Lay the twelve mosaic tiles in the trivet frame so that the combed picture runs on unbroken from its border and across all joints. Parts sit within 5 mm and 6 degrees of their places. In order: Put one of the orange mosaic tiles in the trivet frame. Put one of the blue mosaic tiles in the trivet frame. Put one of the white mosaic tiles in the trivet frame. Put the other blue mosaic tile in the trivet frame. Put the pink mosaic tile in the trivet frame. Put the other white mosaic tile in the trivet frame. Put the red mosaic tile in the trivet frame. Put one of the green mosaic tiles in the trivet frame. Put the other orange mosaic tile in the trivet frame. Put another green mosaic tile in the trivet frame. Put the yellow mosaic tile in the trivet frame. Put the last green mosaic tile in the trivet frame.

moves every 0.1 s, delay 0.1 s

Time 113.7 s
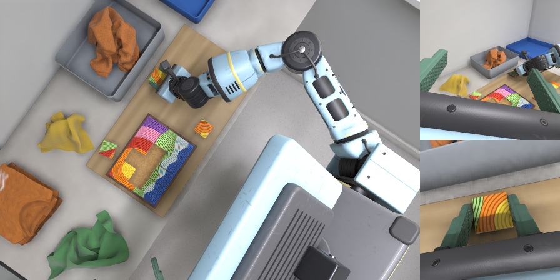C586 R455741320437566541555500584049e560681317 L459650194471508595593525526110e475685075

R500496500500499500500
R500489500500496500495
R500484497500492500500
R499485491500487500500
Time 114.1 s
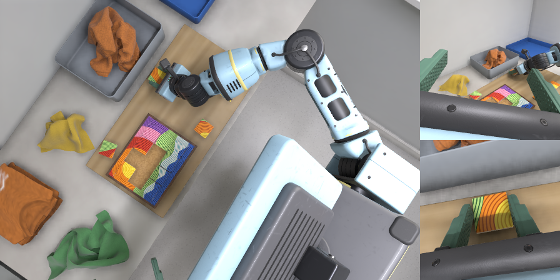C586 R455738320436566539551500586049e561680318 L459650194471508595593525526110e475685075

R497488483500484500500e507490503
R495491474500482500500e504488501
R494492464499480500500 L499500500
R494493458499480500500
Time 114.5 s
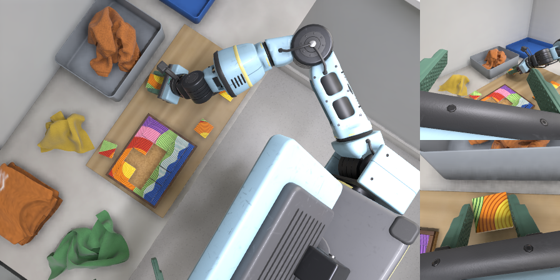C586 R453733311428566522529499596049e564675319 L459650194471508595593525526110e475685075

R493494455500480501500
R493496454500480500500e490492494
R493498454499480500500e487490492
R493497455499480500500e486489491
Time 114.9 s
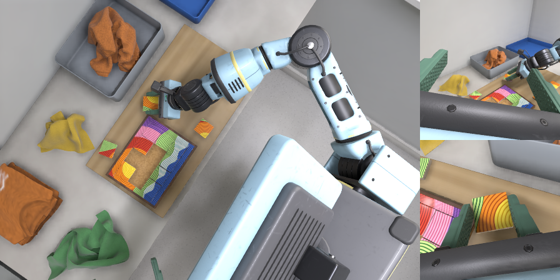C586 R450731292425566500500500600049e562673318 L458650194471508595593525526110e475685075

R494499455500480500500e484490489 Le500500500
R493498455500480500500e483491487
R494500455500480500500e481496487 Le500500500
R493500455500480500500
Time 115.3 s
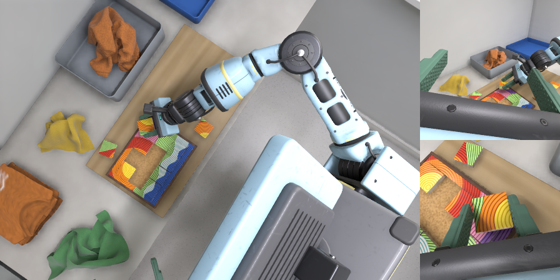C586 R447730272428566478470500595049e555668313 L458650194471507595593525526110e475685075

R494502455500481500500
R494501454500480500500
R494503454500480500500
R494503455500480501500
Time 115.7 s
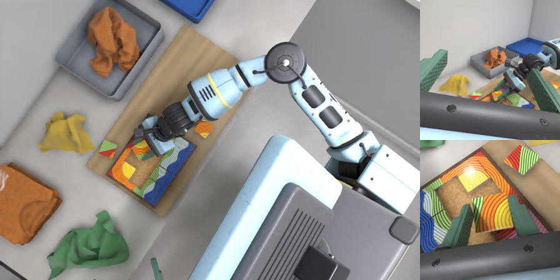C586 R444731253438566458444500583049e547674308 L459650194471508595593525526110e475685075

R494504457500480501500
R495505462500481500500
R496506470500484500500
R497507479500489501500
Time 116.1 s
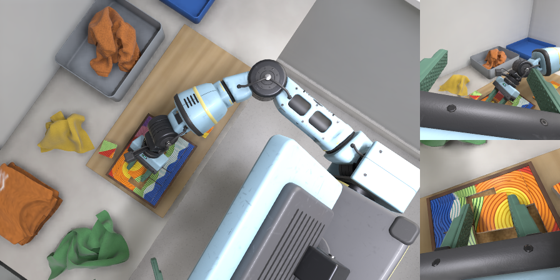C586 R441733236452566442423500564049e539686301 L458650194471508595593525526110e475685075

R498506488500493501500
hold
hold
R500500500
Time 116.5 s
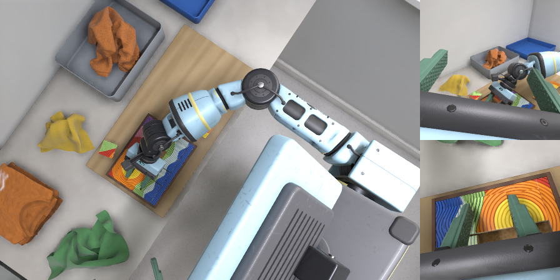C586 R441735231457566438418499557049e535690296 L458650194471508595593525526110e475685075

hold
R501502499
R501504499500499499500
R501506499
R500507499
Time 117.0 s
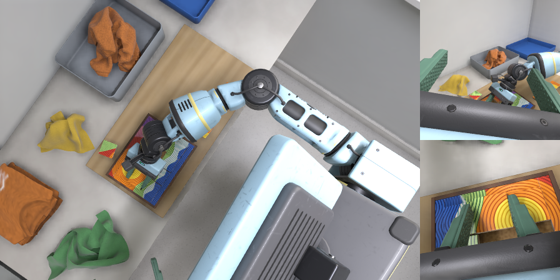C586 R441736231458566438417500556049e535691296 L459650194471508595593525526110e475685075

R500506499
R499503499
R499501499
hold
